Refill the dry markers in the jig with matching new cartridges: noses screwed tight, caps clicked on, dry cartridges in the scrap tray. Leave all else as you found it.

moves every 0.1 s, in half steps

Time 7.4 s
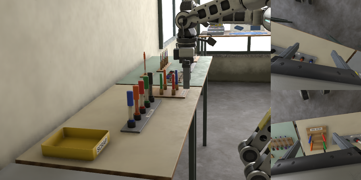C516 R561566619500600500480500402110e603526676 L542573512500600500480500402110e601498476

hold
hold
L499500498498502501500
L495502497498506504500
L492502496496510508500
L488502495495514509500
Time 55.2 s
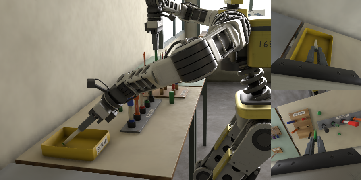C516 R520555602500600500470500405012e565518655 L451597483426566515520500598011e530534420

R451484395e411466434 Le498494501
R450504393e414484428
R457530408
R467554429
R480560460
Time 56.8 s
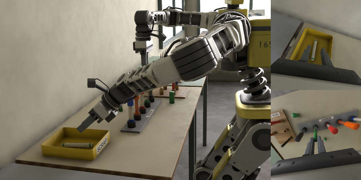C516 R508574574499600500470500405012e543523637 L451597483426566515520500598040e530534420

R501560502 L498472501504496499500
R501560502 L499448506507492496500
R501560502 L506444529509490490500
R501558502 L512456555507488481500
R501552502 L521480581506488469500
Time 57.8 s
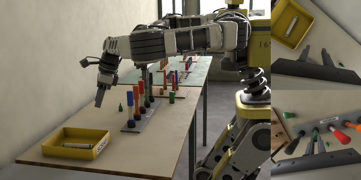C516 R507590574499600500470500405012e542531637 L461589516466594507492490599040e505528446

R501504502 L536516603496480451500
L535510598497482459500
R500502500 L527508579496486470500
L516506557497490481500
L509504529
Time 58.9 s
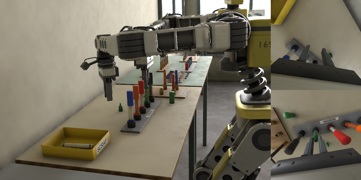C516 R508590574499600500471500404031e542530637 L469592541500600500475500597040e496531473

hold
hold
R500496500500502500514
R500470500
R508442504500500500500 L501502504
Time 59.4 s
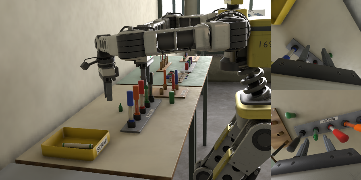C516 R508585574499600500470500405048e543529638 L469592541500600500475500597040e496531473

R531444516 L506508523
R558466529 L516514547
R581498541 L522520570
R595526546 L525526583
R592554545 L529528588
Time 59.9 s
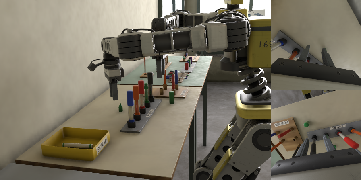C516 R527583584499600500470500405048e554527649 L475597557500600500475500597040e495534486

R580568540 L526526585
R555568525 L519520567500500500500
R526558512 L514514545
R508534504 L506508523
hold
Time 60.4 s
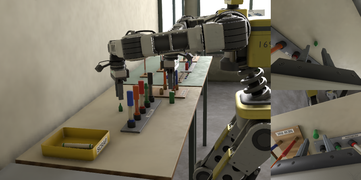C516 R537597589500600500470500405048e565535655 L479601571500600500475500597040e498537502

hold
hold
hold
R497522500 L500534500
R497546500e496516495 L500568500
R500560500 L500570500
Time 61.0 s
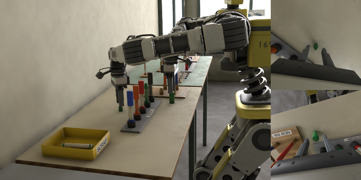C516 R537604589500600500470500405048e564537655 L479610570500600500475500597040e499540502

R500560500 L500550500
R500546500 L500528500
R500530500 L500510500500500500460
R502514499
R500504500
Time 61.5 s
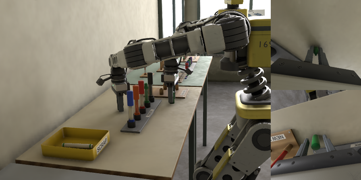C516 R537613589500600500470500405048e564542654 L479615570500600500475500597017e500544504

hold
R500500500499500498460
R500500500499500498460
R500500500500500500467
hold
R501494502
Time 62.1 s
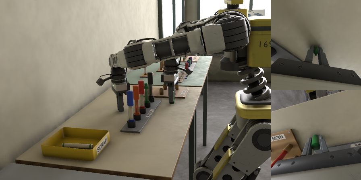C516 R537613589500600500470500405023e564542654 L479615570500600500475500597017e500544503

R501468507
R500436516 L500494500
R501414533 L500468500500492500500
R501406554 L503436500500484500500
R502408571 L510408502500480500500
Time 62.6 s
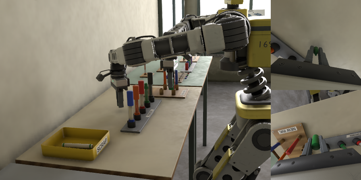C516 R537595596500600500470499405023e572533659 L479608570500600500469500595017e499540502

R503414578 L521394503500476500500
R504422577 L535394505500474500500
R504432570 L550406507500474500500
R502450553 L570426509499474498500
R501468536 L584450511499474498500
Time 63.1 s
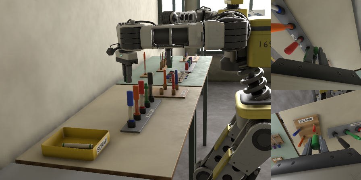C516 R538576615500600499470499405023e591526664 L491582572500600500447499585017e497528500

R500484518 L587478514499476498500
L580502512500478500500
L553526508500482500500
L524542504502486499500
L507538502
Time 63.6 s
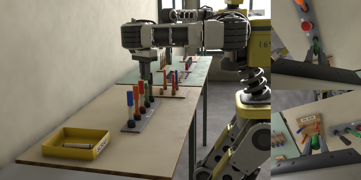C516 R538573617500600500470500405023e593525664 L508584574500600500432500574017e498528503

L500526500500498500500
L500512500
L500506500
hold
hold
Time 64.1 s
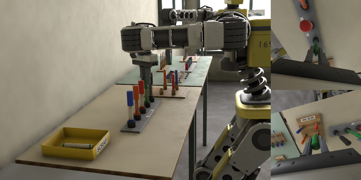C516 R538574617500600500470500405023e593525664 L508588574500600500432500573017e498530503

L500508500500506500500
L500514500500520500500
L500510500500558500500
L500506500500596500500
L500506503500614500500
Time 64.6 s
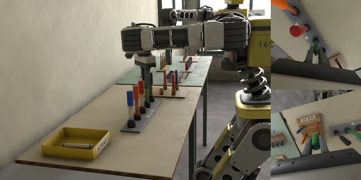C516 R538574617500600500470500405023e593525664 L508589574500600500467500594017e498531503

L501506502500618500500
L501506502500618500500
L500506500500618500500
L500506500500620500500
L500506500500620500500
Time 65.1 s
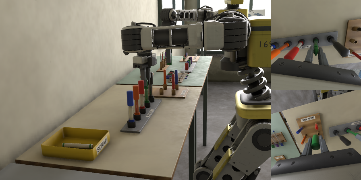C516 R538574617500600500470500405023e593525664 L508589574500600500570500572017e498530503

L500506500500618500500
L500506500500618500500
L500506500500618500500
L500506500500618500500
L500506500500618500500
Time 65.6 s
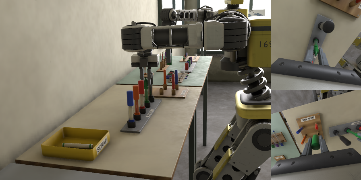C516 R538574617500600500470500405023e593525664 L508589575500600500595500470017e498530503

L500506500500620500500
L500506500500620500500
L500506500500618500500
L500506500500618500500
L500506500500618500500
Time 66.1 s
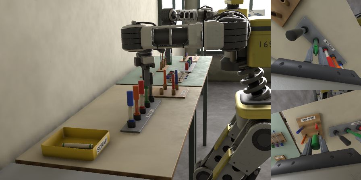C516 R538574617500600500470500405023e593525664 L508589574500600500516500401017e498529503

L500502500500618500500
L500500500500612500500
L500500500500576500500
L498500501500536500510
L498500501500506500500
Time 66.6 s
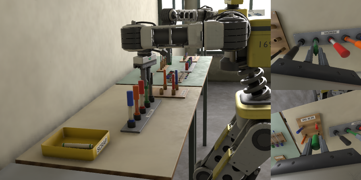C516 R538574617500600500470500405023e593525664 L508589574500600500440500420017e498529503

L500500500500484500500
L500500500500442500500
L500500500500402500500
L500500500500386500500
L500500500500384500500
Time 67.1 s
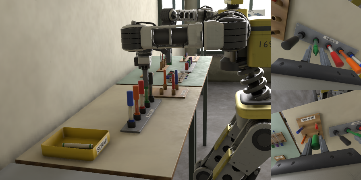C516 R538574617500600500470500405023e593525664 L508589574500600500499500400027e498529503

L500500500500382500500
L500500500500382500500
L500500500500382500500
L500500500500382500500
L501500502500384500500
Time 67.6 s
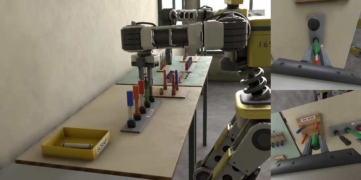C516 R538574617500600500470500405023e593525664 L508589574500600500589500454027e498530503

L501500502500384500500e500496500
L500500500500382500500
L498500501500382500500
L498500501500382500500
L500500500500384500500
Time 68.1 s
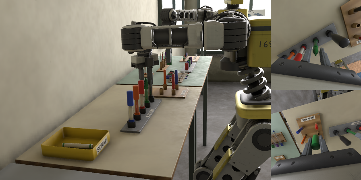C516 R538574617500600500470500405023e593525664 L508589575500600500581500559027e498530503

L500500500500384500500
L499500498500382500500
L500500500500382500500
L500500500500382500500
L500500500500384500500
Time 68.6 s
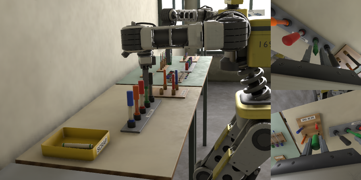C516 R538574617500600500470500405023e593525664 L508589575500600500483500599027e498530503

L500500500500390500500
L500500500499424498500
L500500500499466498473
L500500500500496500500
L500502500500516500500
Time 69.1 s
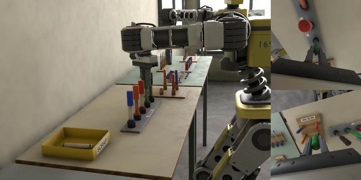C516 R538574617500600500470500405023e593525664 L508589574500600500433500575017e498530503

L500502500500558500500
L500502500500596500500
L500502500500614500500
L498502501500618500500
L498502501500618500500
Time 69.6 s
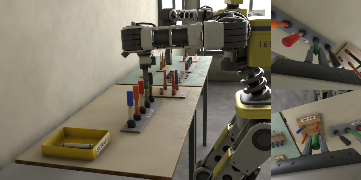C516 R538574617500600500470500405023e593525664 L508589574500600500511500599017e498530503

L501502502500616500500
L501502502501616502500
L501502502500618500500
L500502500500618500500
L500502500502618499500
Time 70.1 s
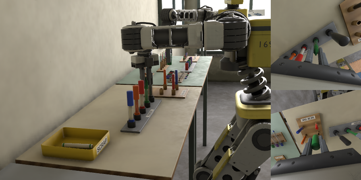C516 R538574617500600500470500405023e593525664 L508589574500600500594500535017e498530503

L501502502502618499500
L501502502500618500500
L501502502500618500500
L500502500500618500500
L500502500502616499500
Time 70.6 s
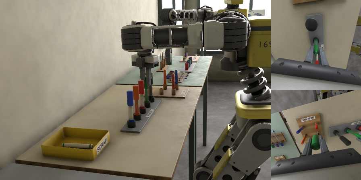C516 R538574617500600500470500405023e593525664 L508589574500600500573500431017e498529503

L500502500500616500500
L500502500500618500500
L500502500500618500500
L500500500500618500500
L500500500500610500500
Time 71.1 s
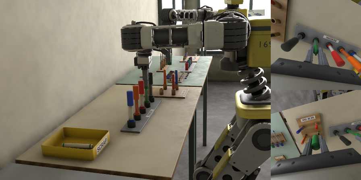C516 R538574617500600500470500405023e593525664 L508589574500600500471500404017e498529503

L500500500500574500500
L500500500500536500500
L500500500500514500500
hold
hold
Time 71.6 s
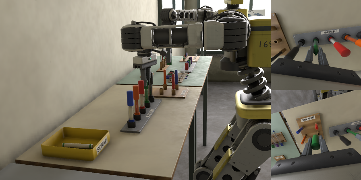C516 R538574617500600500470500405023e593525664 L508589574500600500439500421017e498529503

L500500500500492500510
L500500500500478500500
L500500500500442500500
L500500500500404500500
L500500500500386500500
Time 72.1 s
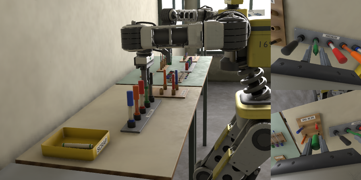C516 R538574617500600500470500405023e593525664 L508589574500600500467500406027e498529503

L501500502500384500500
L501500502500384500500
L500500500500382500500
L500500500500382500500
L500500500500382500500e500496500
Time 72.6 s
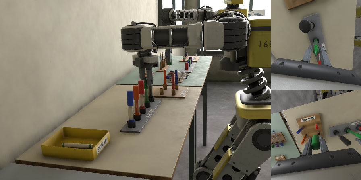C516 R538574617500600500470500405023e593525664 L508589575500600500577500436027e498530503

L500500500500382500500
L500500500500382500500
L500502500500384500500
L500500500500384500500
L500500500500382500500
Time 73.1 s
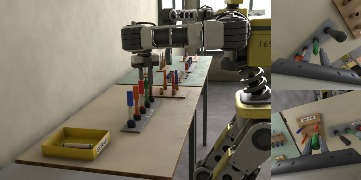C516 R538574617500600500470500405023e593525664 L508589575500600500592500539027e498530503

L500500500500382500500
L500500500500382500500
L500500500500382500500
L500500500500384500500
L500500500500384500500
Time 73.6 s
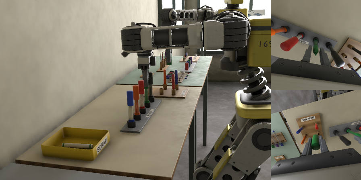C516 R538574617500600500470500405023e593525664 L508589575500600500505500600027e498530503

L500500500500382500500e500494503
Re499496498 L498500501500390500500
L500498500500426500500
L499500498500466500473
L499502498500494500500
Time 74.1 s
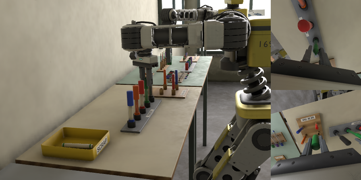C516 R538574617500600500470500405023e593524664 L508589574500600500433500574021e498529503

L500502500500516500500
L498502501500558500500
L498502501500596500500
L498502501500614500500
L498502501500618500500
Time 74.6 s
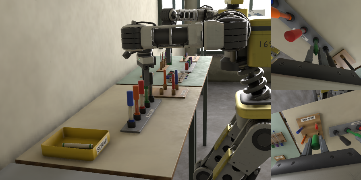C516 R538574617500600500470500405023e593524664 L508589574500600500478500597017e498529503

L498502501501618502500
L500502503501616502500
L500502503500616500500
L500502503500618500500
L500502503501618502500
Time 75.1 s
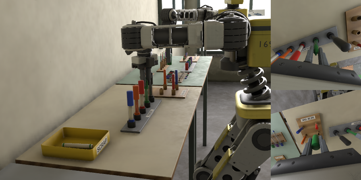C516 R538574617500600500470500405023e593524664 L508589574500600499577500564017e498529503

L501502502503618500500
L501502502502618499500
L501502502500618500500
L501502502500618500500
L501502502500618500500
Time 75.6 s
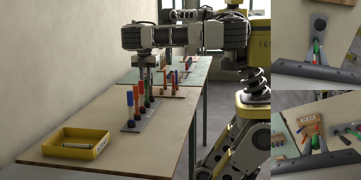C516 R538574617500600500470500405023e593524664 L508589574500600500586500449017e498529503

L501502502500618500500
L501502502502618499500
L501502502502618499500
L501500502500618500500
L501500502500618500500
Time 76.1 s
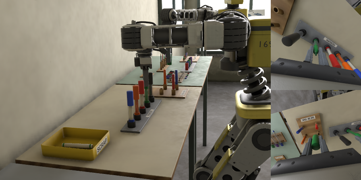C516 R538574617500600500470500405023e593524664 L508590574500600500493500400017e498529503

L500500500500612500500
L498500501500576500500
L500500500500538500500
hold
L501500502500504500500
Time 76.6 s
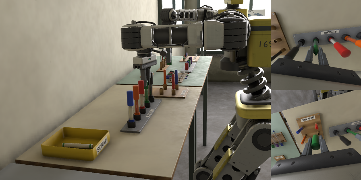C516 R538574617500600500470500405023e593524664 L508590574500600500440500420017e498529503

hold
hold
L500500500500500500523
hold
hold
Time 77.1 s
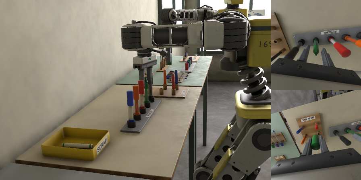C516 R538574617500600500470500405023e593524664 L508590574500600500439500420040e498529503

hold
L499484498
L499456498
R491498486 L493438482
R474496462 L481436459
